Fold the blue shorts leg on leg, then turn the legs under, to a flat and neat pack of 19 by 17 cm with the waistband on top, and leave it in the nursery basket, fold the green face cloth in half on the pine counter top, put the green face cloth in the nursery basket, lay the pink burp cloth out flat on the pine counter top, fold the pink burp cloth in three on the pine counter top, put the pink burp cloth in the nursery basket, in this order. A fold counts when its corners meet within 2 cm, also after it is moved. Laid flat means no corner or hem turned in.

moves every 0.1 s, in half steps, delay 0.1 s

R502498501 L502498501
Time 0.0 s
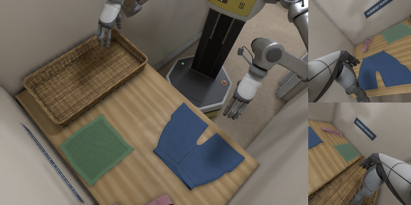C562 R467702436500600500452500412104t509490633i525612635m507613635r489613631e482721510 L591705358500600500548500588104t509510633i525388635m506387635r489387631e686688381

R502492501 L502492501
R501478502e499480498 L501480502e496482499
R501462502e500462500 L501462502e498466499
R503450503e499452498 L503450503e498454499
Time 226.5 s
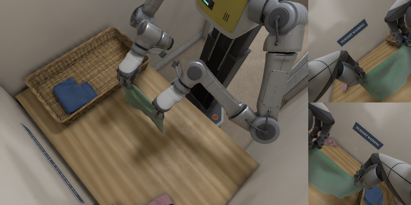C562 R486714382491599490435486426000t516539636i525555636m506556636r489551631e498717479 L517714350489599492577514562000t517460635i526444636m508443637r489449632e613702331

R501480502t503523492 L501480504t502479493
Rt503523492 Lt502479492
Rt503523492 Lt502479492
Rt503523492 Lt502479492
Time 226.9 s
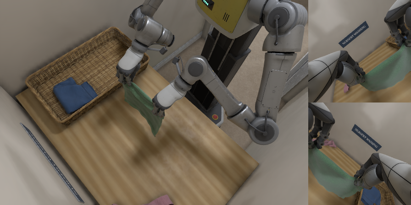C562 R486710382491599490435486425000t516539636i525555636m506556636r489551631e497716477 L517710350489599492577514562000t517460635i526444636m508443637r489449632e611700329

Rt503523492 Lt502479492
Rt503523492 Lt502479492
R501498504498500501500t503523492 Lt502479493
Rt503523492 Lt502479493
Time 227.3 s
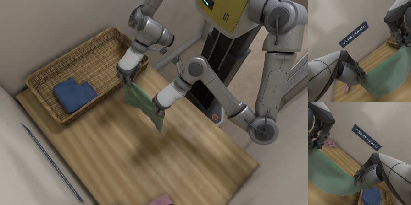C562 R486710382491599490435487425000t516539636i525555636m506556636r489551631e497716477 L517710350489599492577514562000t517460635i526444636m508443637r489449632e611700329

Rt503523492 Lt502479492
Rt503523492 Lt502479492
Rt503523492 Lt502479492
Rt503523492 Lt502479492
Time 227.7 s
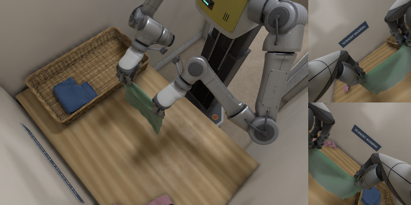C562 R486710382491599489435486426000t516539636i525555636m506556636r489551631e497716477 L517710350489599492577514562000t517460635i526444636m508443637r489449632e611700329

R503502503t503523492 L503502503t502479492
R508508508t503523492 L508508508t502479493
R510514512t503523492 L511514511t502479493
R510518512t503523492 L511518511t502479492
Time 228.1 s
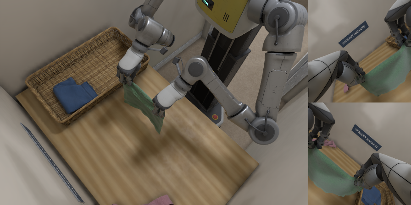C562 R486711383491599489435486426000t516539636i525555636m506556636r489551631e498716478 L517711351489599492577514562000t517460635i526444636m508443637r489449632e612701330

R509520510t503523492 L508520508t502479492
R507522509t503523492 L506522507t502479492
R502524506t503523492 L503524503t502479492
R498526501t503523492 L500526500t502479492
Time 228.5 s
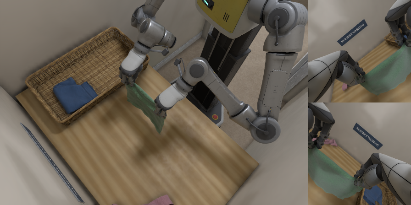C562 R488716385491599489435486426000t516539636i525555636m506556636r489551631e500718481 L519716352489599492577514562000t517460635i526444636m508443637r489449632e615703332

R495528497t503523492e497500513 L497528497t502479493
R493526496t503523492 L493526496t502479493
R488524493t503523492 L489524491t502479492
R484520488t503523492 L484520488t502479492
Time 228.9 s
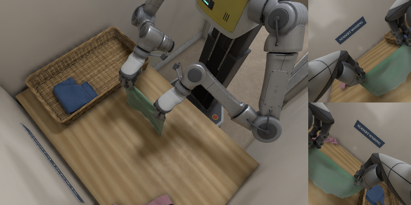C562 R487722384491599489435486426000t516539636i525555636m506556636r489551631e500719484 L518722351489599492577513562000t517460635i526444636m508443637r489449632e617704333

R481518483t503523492 L481516483t502479492m498509496e496492493
R478514479t503523492 L478514479t502479492e492490492
R476514480t503523492 L477514477t502479492e490494494
R475516478t503523492 L475514478t502479493e491498496
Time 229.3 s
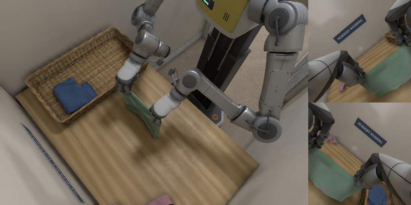C562 R483726380491599490435486426000t516539636i525555636m506556636r489551631e499718483 L514726347490599492577513562000t517460635i526444636m506443637r489449632e617703332

R475516478t503523492 L475516478t502479493m500508496e489498497
R476518480t503523492 L476518480499500502500t502479492e491498496
R476520482t503523492 L478520479t502479492
R476522480499500502500t503523492 L478520479499500502500t502479492
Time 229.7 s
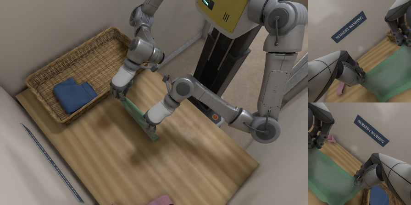C562 R477730375491599490435486426000t516539636i525555636m506556636r489551631e498717481 L509730342489599492577514562000t517460635i526444636m506444637r489449632e615703332

R478522479497500503500t503523492 L478522479497500503500t502479493
R478522479t503523492 L476524480t502479493
R476522480497500503500t503523492 L476524480497500503500t502479493
R476524480497500503500t503523492 L478524479t502479492
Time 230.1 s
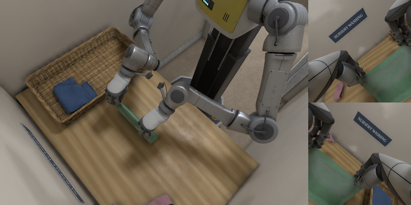C562 R472735370490599489435485426000t516539636i525555636m506556636r489551631e497716478 L503735337488599490577515562000t517460635i526444636m506444637r489449632e613703332

R478526481497500503500t503523492 L478524479497500503500t502479492i496514495
R478526481495500504500t503523492 L478524479497500505500t502479492
R478526481t503523492 L478526481t502479492
R476526482497500503500t503523492 L478528481497500505500t503478492e487500504
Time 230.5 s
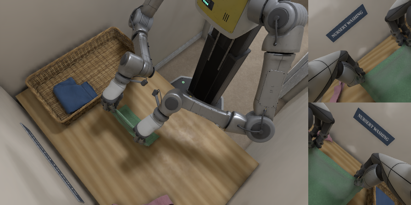C562 R467741365488598487435482426000t516539636i525555636m506556636r489551631e497716476 L498741332486598488577518562000t517460635i526445636m506444637r489449632e611704333

R476528480495500504500t503523492 L478528481t503478492
R478528481495500504500t503523492 L478528479497500505500t503478492
R478528481495500504500t503523492 L478528481495500505500t503478492
R478528481495500504500t503523492 L478526481t503478492
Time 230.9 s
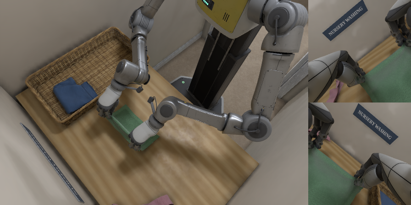C562 R462747360486598484436479426000t516539636i525555636m506556636r489551631e498715473 L493747327484598487576521561000t517460635i526445636m506444637r489449632e608705334

R478528481495500504500t503523492 L478526481497500505500t503478492
R476526482495500504500t503523492e497492480 L478526479495500505500t503478492
R476524480495500504500t503523492e496492478 L478526479495500505500t503478492
R476524480495500505500t503523492e501492475 L478524479495500505500t503478492
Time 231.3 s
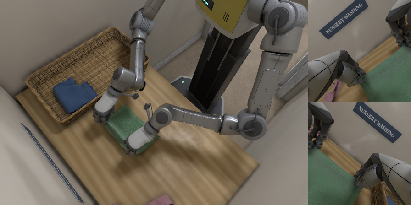C562 R457754355484597481436475427000t516539636i525555636m506556636r489551631e498714470 L488754322481597485576525561000t517460635i526445636m506444637r489449632e605707337

R478524481495500505500t503523492e505492474 L478524479495500505500t503478492
R478524481495500504500t503523492 L478524481495500505500t503478492
R478524481495500504500t503523492 L480524481497500505500t503478492
R479524483t503523492 L481524483t503478492
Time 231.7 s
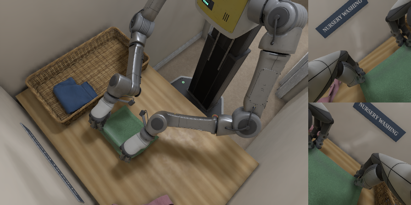C562 R452759350481596479437471428000t516539636i525555636m506556636r489551631e499713465 L483759318478596482575529560000t517460635i526445636m506444637r489449632e601708339

R482526486t503523492 L481524484t503478492
R487526489502500499500t503523492 L486526487499500498500t503478492
R492522494503500497500t503523492 L492524494503500495500t503478492
R498516501507500494500t503523492 L498516501507500494500t503478492
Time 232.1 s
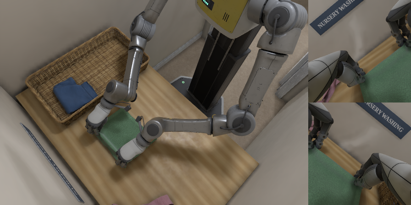C562 R448765346480596478437471428000t516539636i525555636m506556636r489551631e500711459 L479765314477596482575529560000t517460635i526445636m506444637r489449632e596709341

R504510505508500492500t503523492 L503510503506500492500t503478492
R504508507510500491500t503523492 L505508505507500490500t503478492
R504508507510500491500t503523492 L505506505507500490500t503478492e482484486
R504506505508500492500t503523492 L504506505507500490500t503478492
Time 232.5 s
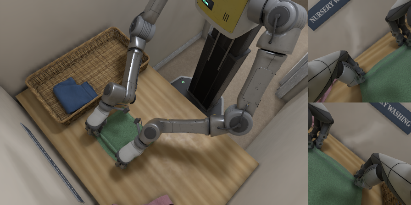C562 R448769346486598484436478426000t516539636i525555636m506556636r489551631e499709456 L479769314483598487576522561000t517460635i526445636m506444637r489449632e594707341

R503504503508500492500t503523492 L503504503506500490500t503478492
R503504503509500493500t503523492 L504504505506500492500t503478492
R501504504509500493500t503523492 L504504505506500492500t503478492
R501504504509500493500t503523492 L501504504506500492500t503478492
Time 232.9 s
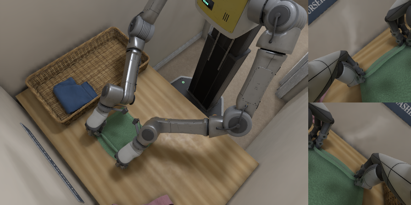C562 R449771347491599490435487425000t516539636i525555636m506555636r489551631e498707453 L480771314489599491577514562000t517460635i526445636m506444637r489449632e592705339

R501504504507500494500t503523492 L501504502506500492500t503478492
R502504506507502494500t503523492 L501504502506500492500t503478492
R502504506507502494500t503523492 L501504504504500493500t503478492
R501506504505500495500t503523492 L501504504504500493500t503478492
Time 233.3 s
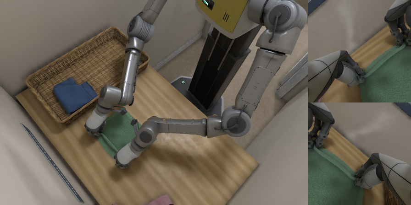C562 R449771347496600495434493425000t516538636i525555636m506555636r489551631e497704450 L480771315495600496578507562000t517460635i526446636m506444637r489449632e589703338

R501506504503500497500t503523492 Lt503478492
Rt503524492 L503506503t503478492
R501506504502500499500t503524492 Lt503478492
Rt503524492 Lt503478492
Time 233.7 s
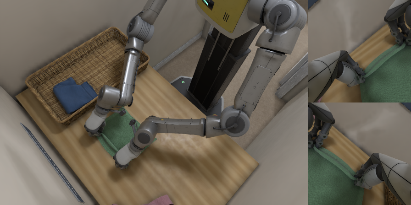C562 R449771347498600497434497425000t516538636i525554636m506555636r489551631e497703449 L480771315497600498578503562000t517460635i526446636m506444636r489449632e588702337

R502504506t503524492 Lt503478492
Rt503524492 Lt503478492
Rt503524492 Lt503478492
R501506504t502520493i498491496m500496498r500503501 Lt502481493i497509496m500505497r500497500
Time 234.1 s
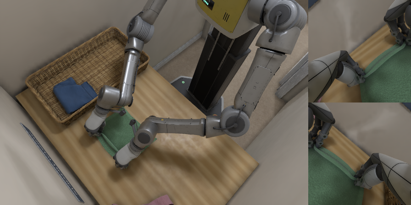C562 R449771347498600498434497425000t516538636i525554636m506555636r489551631e497703449 L480771315497600498578503562000t517460635i526446636m506444636r489449632e588702337

R499506502t500506496i500504500m500507499r500513502 L500504500t500495497i500493501m500494499r500492500
R496504501t498490498i500519501m500515500r500525502 L498504499t498511499i501481501m500480501r500473502
R494504500t498485499i500520500m500520501r500527501 L497504497t497517499i501477501m500484500r500480500
R493502498t497483500i499524498m500518501r500515499 L495502495t497519499i499478498m500481499r500482499
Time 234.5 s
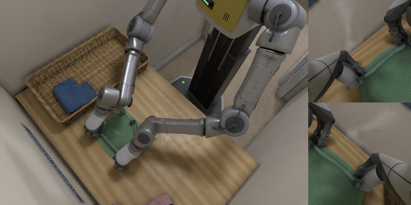C562 R449772347498600498434497425013t516534634i525562637m506565635r488570633e497703448 L480772315498600498578503562014t516465634i526437637m506432636r489431633e587702337

R493502496t498486499i499520497m500514500r500505498 L494502493t498515499i498482496m500486498r500493498
R493500496t498489499i499515497m500510499 L494502493t498511500i497487497m500488499
R493500498m500507499 L495500495t499507500r500499500
R493500496t500501500i500504501m500503500r500499500 L495498495t500494500i500500501m500499501r500502500
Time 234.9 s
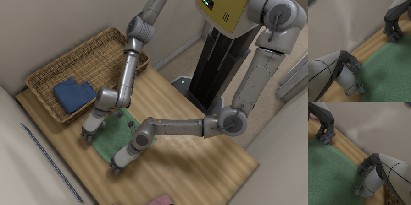C562 R447772345498600498434498425049t513519633i524586633m506582634r488580631e497701445 L478772313498600498578503562050t513482633i523415633m506416634r489420631e586701337

R493498496t501512499i500495502m500497500r500498500 L494500493t501485499i501508502m500504501
R493498496t502520498i500490501m500494500 L492500492t502478497i501512501m500507500
R492498494t502520497i500489500m500494500 L492500494t501482497i500510500
R492498494t500512498 L493498496t500489498i500507499m500504500r500501500
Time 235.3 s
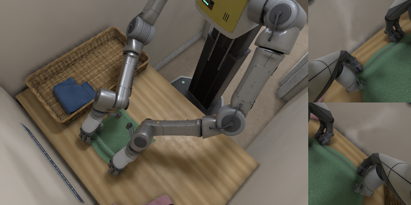C562 R445772344498600498434498425032t516532632i524581634m506579634r488578631e497699442 L476772311498600498578503562028t516466632i524423635m507421634r489422631e584701338

R493498496t499506499i500495500m500497500r500498500 L493498496t499498500i500503500m500503500r500503500
R495498497t499499501i500498500r500496500 L492498494t498503501r500504500
R495496497t498496502i500500501m500499501r500496500 L493498496t498504502i500499501r500504500
R495498497t498495502i500502501r500496500 L495498495t499504502m500500501r500503500
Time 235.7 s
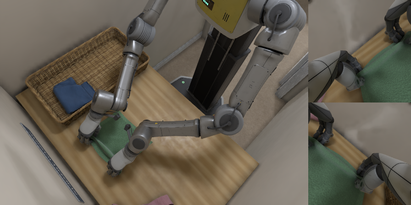C562 R443772342498600498434497425020t517538631i524574634m506574634r489575631e498696439 L475772309498600498578503562020t517462632i524427634m507425634r489426631e582700338

R495498497m500500501e502478477 L495498495t499504502i501498501
R498498499t499497501m500499501r500498500e500480479 L495500497r500502500
R496498501r500498500e504480478 L495500497m500501500r500502500
R499498502i501501500e507484481 Lr500502500
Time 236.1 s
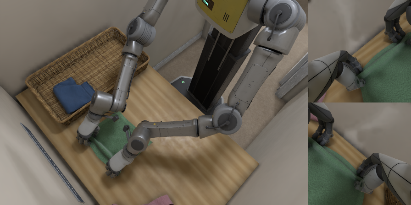C562 R442772341498600498434497425025t516533633i524576635m506573635r489572631e498693435 L473772308498600498578503562025t516467634i525426635m507425635r489429631e580699338

Rt500499500e505490486
hold
hold
Rt500499500m500501500 Lt500501500
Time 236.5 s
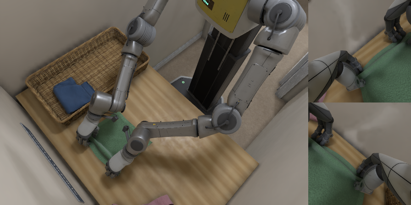C562 R441772340498600498434497425026t516532633i525576635m506572635r489571631e498691434 L473772308498600498578503562025t516467634i525426635m507426635r489430631e579699338

Rt499495501i500504501m500505501r500504500 Lt499505500i500497500m500497500r500496501
R503500503t498487501i500509501m500512501r500513501 Lt498513500i500490500m500490500r500487501
Rt497482500i500511500m500515500r500516500 L501500502t497519500i500486500m500486500r500484500
Rt497483500i500510500m500513500r500513500 Lt497517500i500488500m500489500r500486499
Rt498486500i500507500m500509500r500507499 Lt498514500i500492500
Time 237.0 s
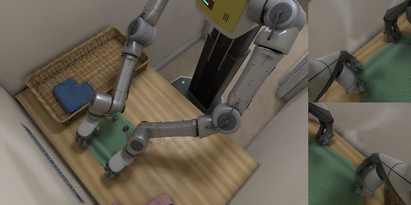C562 R441772340498600498434497425049t514520634i525586635m506585635r489585632e498690433 L473772308498600498578503562050t514480634i525414635m507414635r489416632e579699338

Rt498489500m500507500 Lt498510500i500495500
R503500510t498489500 Lt499509500
Rt498490500 Li500500499
Ri500499500 Li500502500
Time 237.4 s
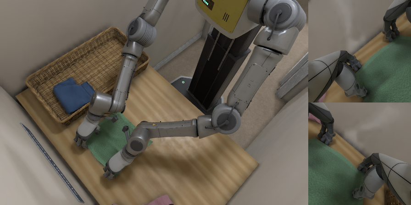C562 R441772340498600498434497425063t512512634i525591636m506592635r488589631e498690433 L473772308498600498578503562064t512490634i525408635m507411635r489411631e579699338

Rt500499500m500502500r500499500 Lt500495500m500501500r500502500
Rt501510500i500496500m500498500r500497500 L501500502500500500500t501486499i500505500m500503500r500504500
Rt501518499i499493500m500495500 Lt501480498i499508500m500505500
Rt500501500i500499500m500499500r500501500 L501500502t501483499i499508500m500505500r500503500
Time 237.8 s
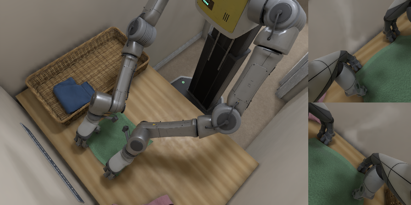C562 R441772340498600499434498425060t513514634i525588636m506592635r489587631e498690433 L473772308498600498578502563054t513483633i525413635m507413635r489414631e579699339

Rt500499500i500499500m500500501 Lt500492500i500505500m500505500r500505500
Rt500503500i500496500m500498500r500499500 Lt499498500i500503500m500505500r500507500
Rt500509499i500493499m500495499r500494500 Lt499501500i500502500m500504500r500507500
Rt500506499i500496499m500497499r500493500e498498499 Lt499501500i500502500m500503500r500506500
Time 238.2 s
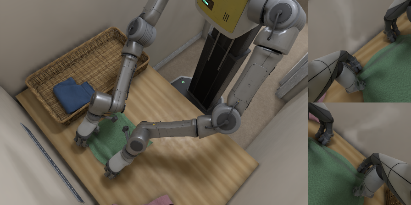C562 R441772340498600499434498425051t513519634i525584636m506589635r489587631e498690433 L473772308498600498578503563036t515472633i524419635m507420635r489420631e579699339

R504498505t500504500i500498500m500498500r500494500 Lt499502501
R501498504t500500501
Rr500498500e500492494 L500498500m500501500r500502500
Rm500499500r500498500
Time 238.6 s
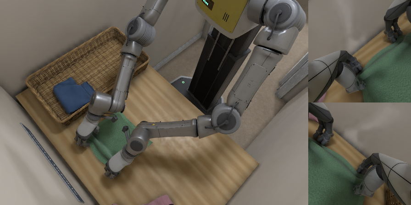C562 R441772340498600498434498425045t514522634i525580635m506586635r489580631e498690433 L473772308498600498578503563035t515472633i524421635m507422635r489425631e579699338

Rr500498500
R502498506m500499500r500498500 L499500502m500501500
Rm500499500 Lr500501500
Lt500501500
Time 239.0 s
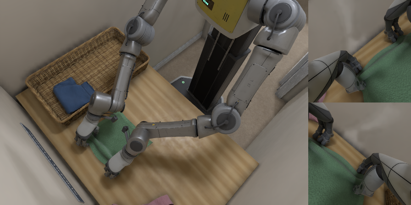C562 R441772340498600498434498425044t514522634i525580635m506585635r489578631e497690433 L473772308498600498578503563035t515474634i524421635m507423635r489426631e579699338

R504500505 L501500502
hold
Rt500501500 Lt500501500
hold
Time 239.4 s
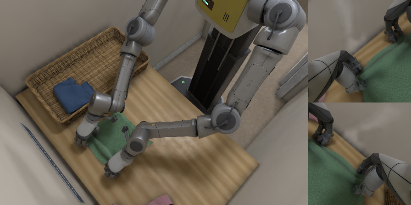C562 R441772340498600499434498425045t514521634i525580635m506585635r489578631e497689432 L473772307498600498578503563036t515474634i524421635m507423635r489427631e578699339

hold
R504494505t500505499i500498500m500498500 L501494502r500499500
R504490507t501511498i500494499m500497500 L501490502t500502500r500497500
R502488508t501517496i500491498m500495499r500499500 L501488504i501501500m500499500r500495500
R503484510t501515497i499491498m500495499r500498500 L502484506t500502500r500495500
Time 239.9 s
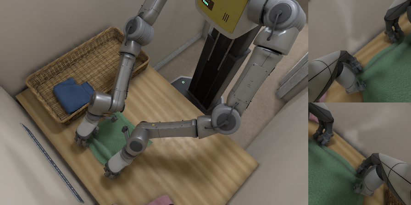C562 R441771340498600499434498425034t515529633i525576635m506582635r489577631e496690434 L472771307498600498578503563037t514475634i524421635m507423635r489425631e579698338

R507482509t498492502i500504501m500497501r500501500 L504484505i500501500
R507484509 L504484505
R508486508 L506486507
R507488510 L506488507
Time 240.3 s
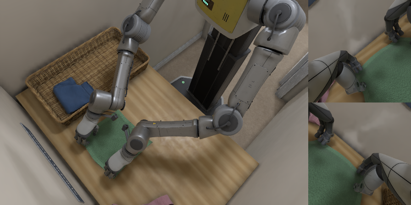C562 R441769340498600498434497425036t515526634i524577635m506578636r489578631e493691438 L473768308498600498578503563038t514476634i525422635m507422635r489421631e580698337

R505492509 L504492507
Rt500499500
hold
hold
R507494509 L504494507
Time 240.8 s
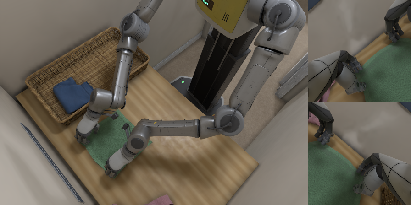C562 R442768341498600498434497425038t514524634i525578635m506578636r489578631e491692441 L474767309498600498578503563038t514476634i525422635m507422635r489421631e581698336

R510492514500502500500 L510492514500498500500
R514490519500504500500 L513490517500496500500
R518490520500504500500 L514492521500496500500
R518492520500504500500 L517494522500496500500
